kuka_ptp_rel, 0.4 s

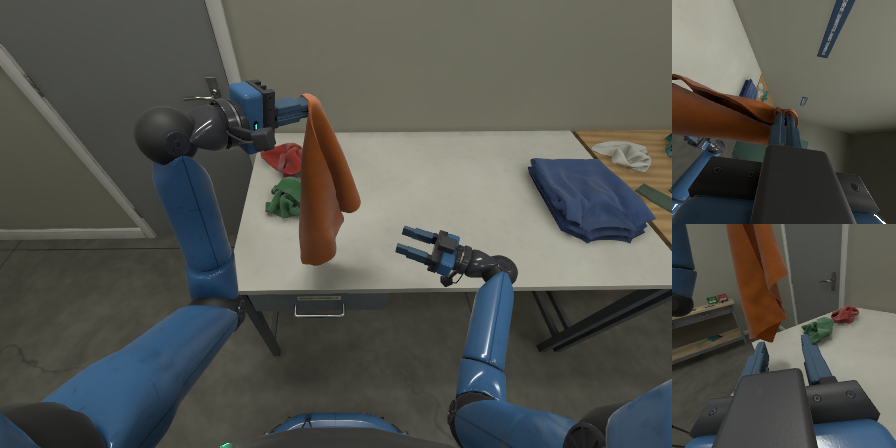R joints 24 6 92 89 -90 -82, 530 -172 1046, 41 91 -1, 91 -41 0, 48. L joints 1 35 130 49 -91 78, 581 56 1373, 64 -74 -19, 13 -15 98, 2. Torso joints 735. Base. Head 0 52. Camera 105 0 1654, 62 0 -79, 0 -100 0

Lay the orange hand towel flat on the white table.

R: PTP_REL {A1 -1.17, A2 3.78, A3 -8.04, A4 0.44, A5 -3.12, A6 -4.33}
R: GRIP(52.0)
L: PTP_REL {A1 3.18, A2 2.24, A3 -6.40, A4 12.11, A5 -0.81, A6 -5.67}
L: GRIP(0.4)
